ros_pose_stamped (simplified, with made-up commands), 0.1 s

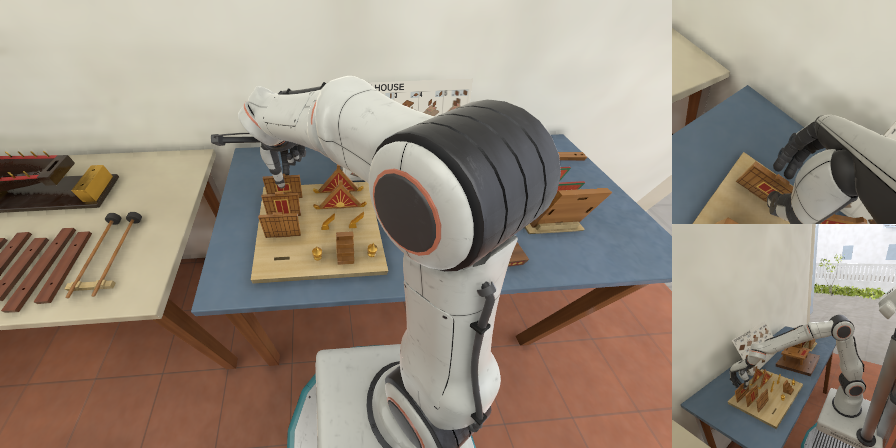R 631 269 91, -1 0 -100, 100 1 -1, 30, tips 21 41 176, 34 93 178, 9 93 178, -14 57 94, -30 56 84. Base. Head -4 51. Camera 17 152 615, 63 -4 -78, -7 -100 0
pose: {position: {x: 0.6312, y: 0.2687, z: 0.0914}, orientation: {x: -0.705, y: -0.709, z: 0.003, w: 0.001}}
gripper: {position: 0.0303}
thumb: {thumb_x: 0.0213, thumb_y: 0.0413, thumb_z: 0.1762}
index: {index_x: 0.0337, index_y: 0.0931, index_z: 0.1779}
middle: {middle_x: 0.0089, middle_y: 0.0926, middle_z: 0.1775}
ring: {ring_x: -0.0139, ring_y: 0.0570, ring_z: 0.0935}
little: {little_x: -0.0304, little_y: 0.0560, little_z: 0.0845}
base: {forward: 0.0000, left: 0.0000, turn_left: 0.000}
head: {pan: -0.069, tilt: 0.889}

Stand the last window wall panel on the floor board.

pose: {position: {x: 0.6311, y: 0.2683, z: 0.0798}, orientation: {x: -0.705, y: -0.709, z: 0.002, w: 0.001}}
gripper: {position: 0.0263}
thumb: {thumb_x: 0.0217, thumb_y: 0.0448, thumb_z: 0.1752}
index: {index_x: 0.0332, index_y: 0.0915, index_z: 0.1774}
middle: {middle_x: 0.0089, middle_y: 0.0912, middle_z: 0.1769}
ring: {ring_x: -0.0139, ring_y: 0.0569, ring_z: 0.0922}
little: {little_x: -0.0302, little_y: 0.0558, little_z: 0.0834}
base: {forward: 0.0000, left: -0.0001, turn_left: 0.000}
